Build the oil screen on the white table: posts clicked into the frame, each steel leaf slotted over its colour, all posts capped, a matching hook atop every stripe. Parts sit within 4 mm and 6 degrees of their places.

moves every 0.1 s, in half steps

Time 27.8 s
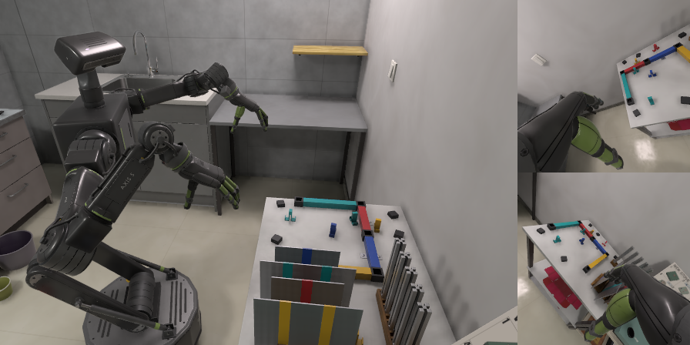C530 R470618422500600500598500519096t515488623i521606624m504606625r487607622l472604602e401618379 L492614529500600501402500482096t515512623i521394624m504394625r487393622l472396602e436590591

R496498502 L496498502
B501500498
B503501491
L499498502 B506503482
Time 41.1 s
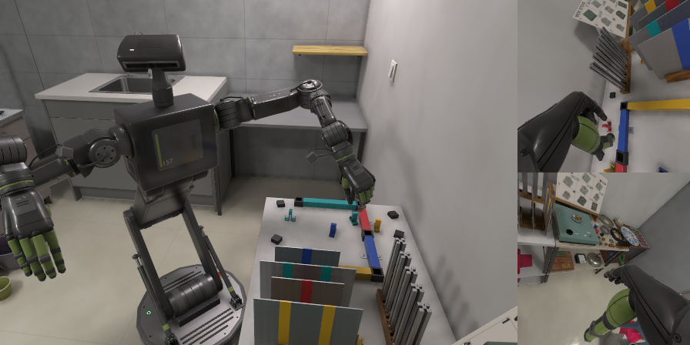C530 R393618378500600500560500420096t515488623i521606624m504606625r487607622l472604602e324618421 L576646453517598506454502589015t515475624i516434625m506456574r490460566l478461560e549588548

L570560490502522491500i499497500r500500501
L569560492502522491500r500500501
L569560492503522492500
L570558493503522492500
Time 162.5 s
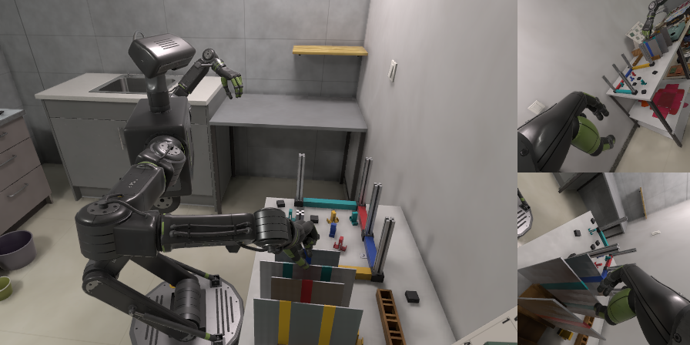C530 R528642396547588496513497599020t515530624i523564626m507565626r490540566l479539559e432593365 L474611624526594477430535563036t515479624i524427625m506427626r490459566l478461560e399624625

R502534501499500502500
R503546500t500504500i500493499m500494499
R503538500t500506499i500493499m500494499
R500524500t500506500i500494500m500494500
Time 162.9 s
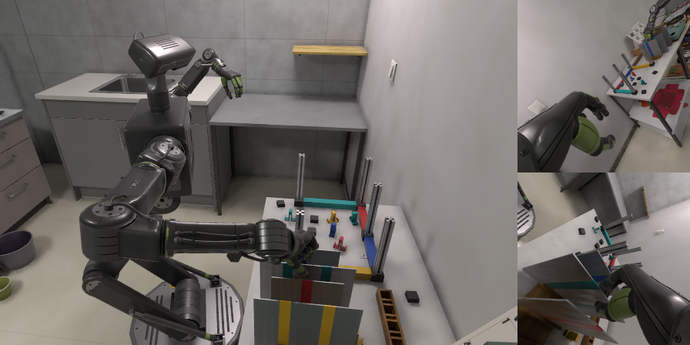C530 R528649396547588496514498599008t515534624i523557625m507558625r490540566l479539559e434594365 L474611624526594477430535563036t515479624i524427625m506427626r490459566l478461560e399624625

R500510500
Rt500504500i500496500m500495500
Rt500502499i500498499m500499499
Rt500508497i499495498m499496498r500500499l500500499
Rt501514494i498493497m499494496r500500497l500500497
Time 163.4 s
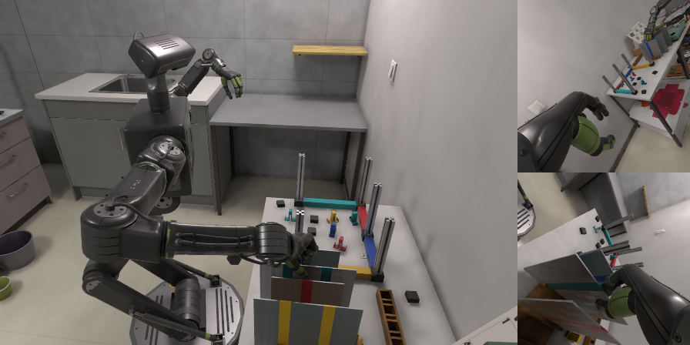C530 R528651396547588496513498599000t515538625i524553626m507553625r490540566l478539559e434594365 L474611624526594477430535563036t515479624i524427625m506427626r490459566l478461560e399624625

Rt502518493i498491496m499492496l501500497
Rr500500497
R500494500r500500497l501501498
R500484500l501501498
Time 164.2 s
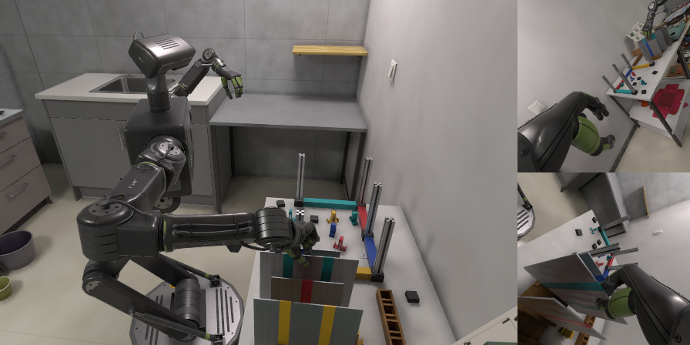C530 R528640396546588494513500599000t515539624i524552625m506553625r490540559l479540553e433593365 L474611624526594477430535563036t515479624i524427625m506427626r490459566l478461560e399624625

R508394516487498500500
R513392525486498502500
R521394536485498504500r499501499l500501499
R523400545483498502500
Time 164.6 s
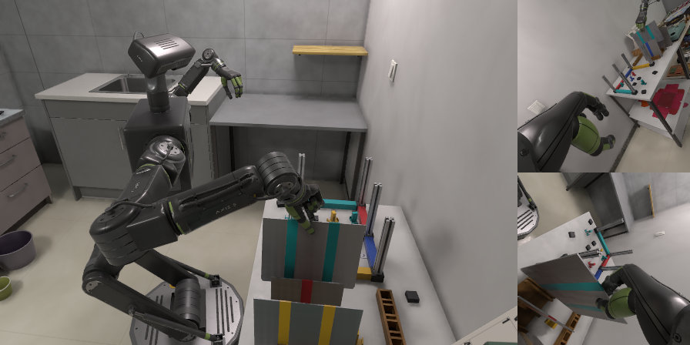C530 R530618401545588486512510599000t515539624i524552625m506553625r490541558l478541552e443597365 L474611624526594477430535563036t515479624i524427625m506427626r490459566l478461560e399624625

R528406556484500501500
R529412567487500500500r500501499l500500499
R534420578489500502500
R534430588489498502500e626478565 Le500500500
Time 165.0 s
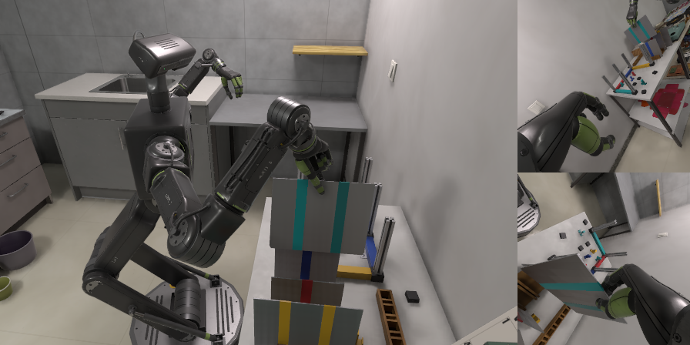C530 R536599414545586477511520597000t515539624i524552625m506553625r490542556l478542551e474605373 L474611624526594477430534563036t515479624i524427625m506427626r490459566l478461560e399624625

R533442595489498502500t502516494r500502499e591450559 Le500500500
R532452597491498498500e571444556
R532464600496500499500e557450554
R533476603497500500500e555456559
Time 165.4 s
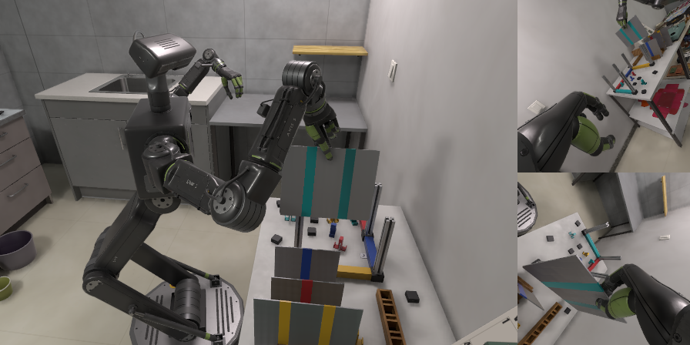C530 R544589434544585472510526596000t515539624i524552625m506553625r490543556l478542551e491594386 L474611624526594477430534563036t515479624i524427625m506427626r490459566l478461560e399623625

R531486604
R530494606501498498500
R529500605504498498500
R527504603507500498500
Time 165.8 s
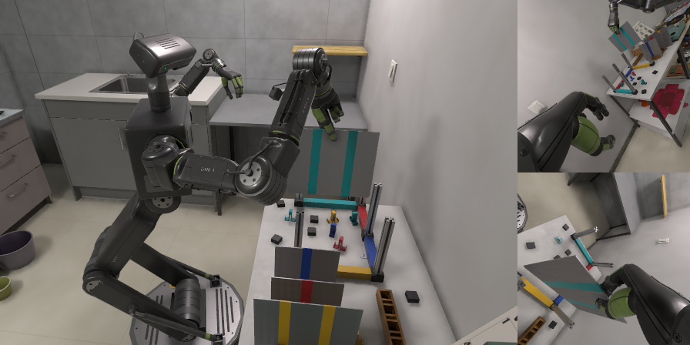C530 R551588457544585472510526596000t516539624i524552625m506553625r490543556l478542551e502589401 L474612624525594477430534563036t515479624i524427625m506427626r490459566l478461560e399623625

R527508603508500499500
R528508602510500497500
R528508602512500497500e526494562
R527506601514500498500
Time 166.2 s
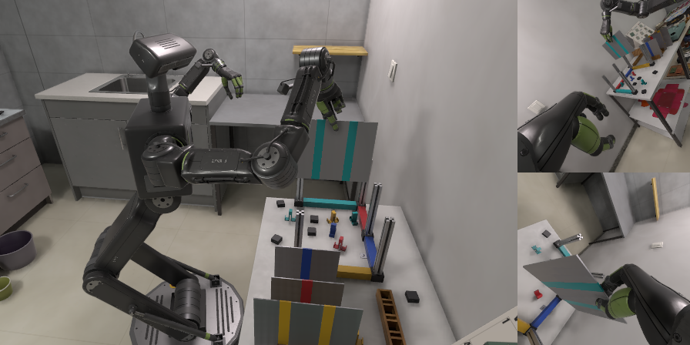C530 R557590481545587478510519598000t516539624i524552625m506553625r490543556l478542551e510588416 L474612624525594477430534563036t515479624i524427625m506427626r490459566l478461560e399624625

R528502602514500498500
R531498601515500496500
R531496599518500496500
R531494594518502496500
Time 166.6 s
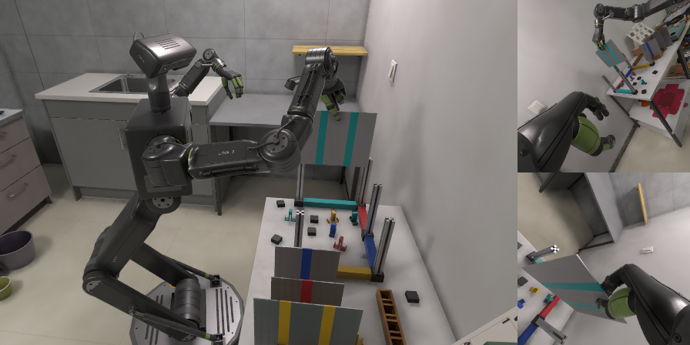C530 R564591503545588488511508599000t516539624i524552625m506553625r490543556l478542551e514588431 L474612624525594477430534563036t515479624i524427625m506427626r490459566l478461560e399624625

R530494583517502498500
R524498568514500498500
R517500548512500497500
R509502527
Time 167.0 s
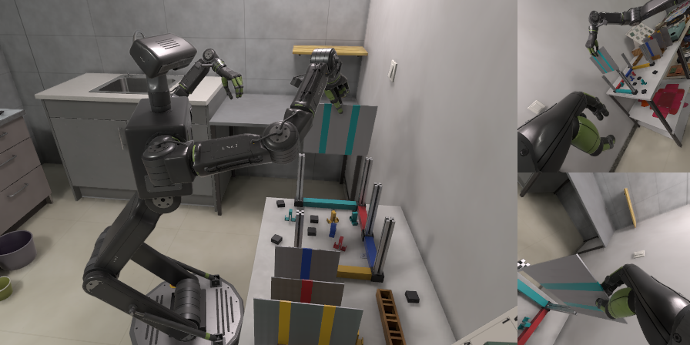C530 R570591520546589496512498599000t516539624i524552625m506553625r490543556l478542551e515588443 L474612624525594477430535563036t515479624i524427625m506427626r490459566l478461560e399624625

R504502511504500498500
R500500503
hold
hold
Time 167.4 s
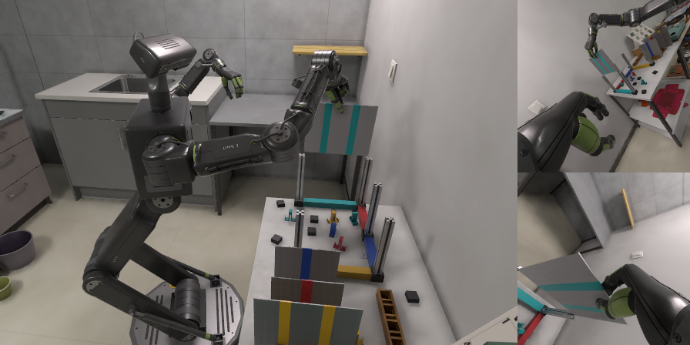C530 R571592522546589497512497599000t516539624i524552625m506553625r490543556l478542551e515589445 L474612624526594477430535563036t515479624i524427625m506427626r490459566l478461560e399624625

hold
Ri497491497l501499502
hold
hold
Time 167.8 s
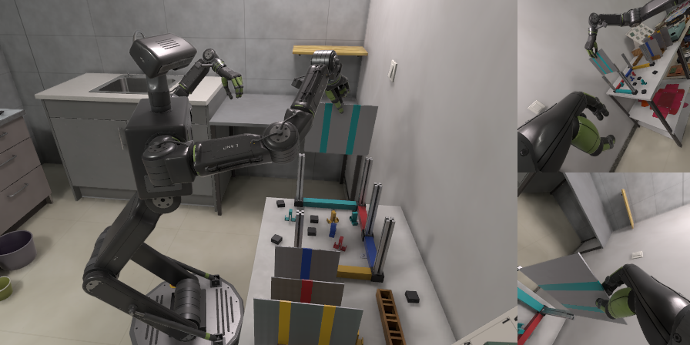C530 R571592522546589498512497599000t515539624i524552625m506553625r490544556l478541552e515589445 L474612624525594477430535563036t515479624i524427625m506427626r490459566l478461560e399624625

Rl501499501
Ri498491496
Rl501499501
hold
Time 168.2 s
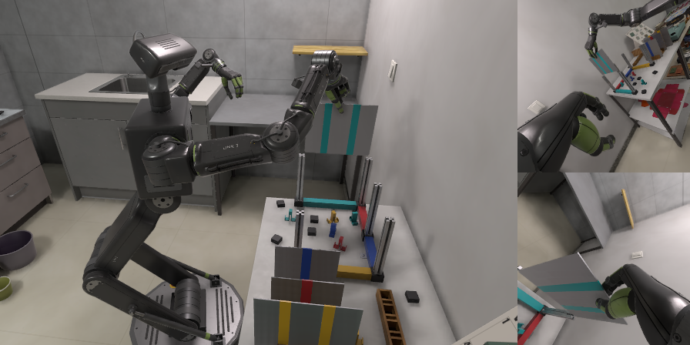C530 R571592522546589498512497599000t515539624i524552625m506553625r490544556l479540553e515589445 L474612624525594477430535563036t515479624i524427625m506427626r490459566l478461560e399624625

hold
hold
R496502499
R496506502
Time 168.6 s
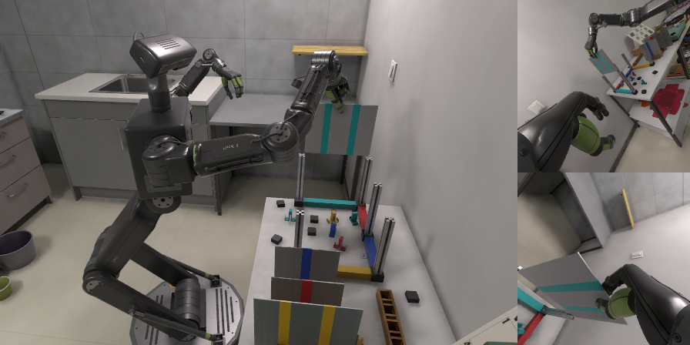C530 R571592522546588498512497599000t515539624i524552625m506553625r490544556l479540553e515589445 L474612624525594477430535563036t515479624i524427625m506427626r490459566l478461560e399624625

R496508505500502500500
R496506505
R496506502
R497504498
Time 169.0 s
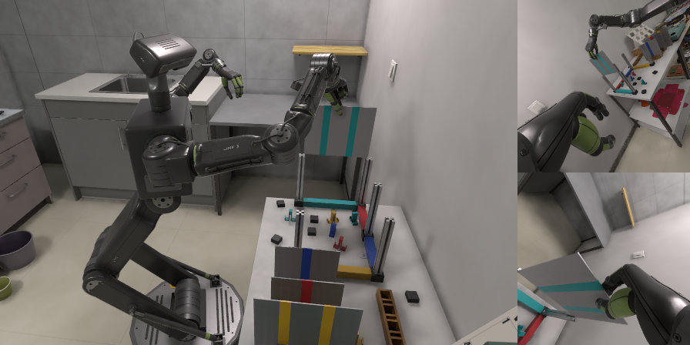C530 R571594523546589497513497599000t515539624i524552625m506553625r490544556l479540553e515590445 L474612624525594477430535563036t515479624i524427625m506427626r490459566l478461560e399624625

R498506496
R498506496
R497510498
R497510498
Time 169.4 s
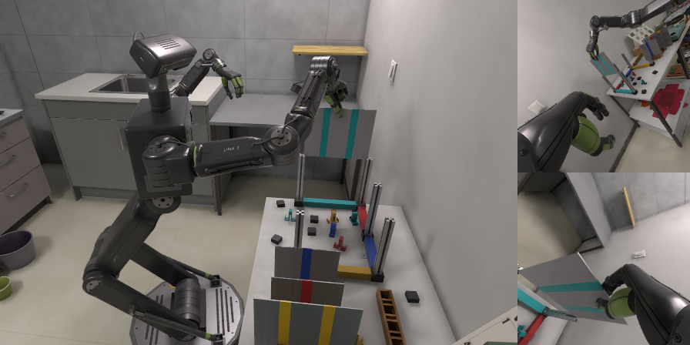C530 R571597523546589497513497599000t515539624i524552625m506553625r490544556l479540553e516592444 L474612624525594477430535563036t515479624i524427625m506427626r490459566l478461560e399624625

R497506498
hold
hold
R495512494502500497500
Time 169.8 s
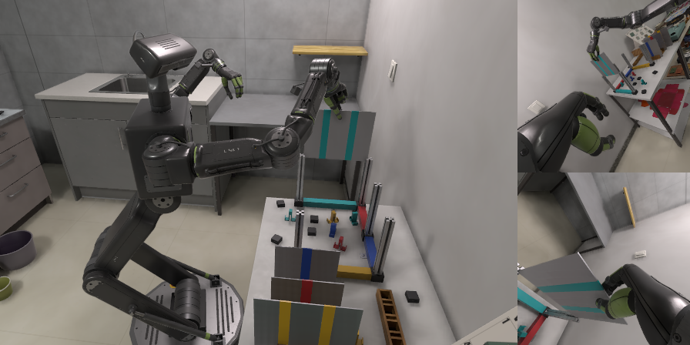C530 R571598523546589497513497599000t515539624i524552625m506553625r490544556l479540553e516593444 L474612624525594477430535563036t515479624i524427625m506427626r490459566l478461560e399624625

R496532489505500496500e502528471
R498556489e501536468
R499566494
R497578498
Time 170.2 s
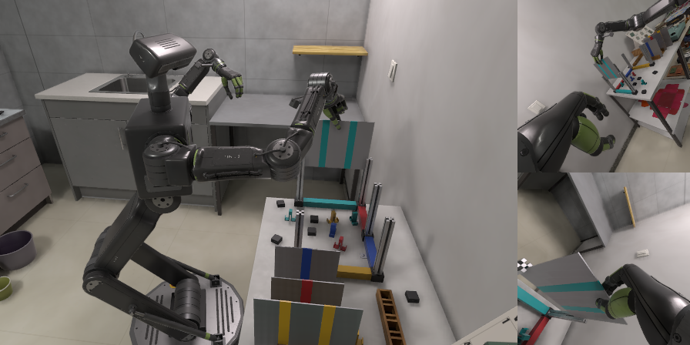C530 R571609522548588499513494599000t515539624i524552625m506553625r490544556l479540553e516600438 L474611624526594477430535563036t515479624i524427625m506427626r490459566l478461560e399624625

R496582499
R497582498
R497582498
R498582496
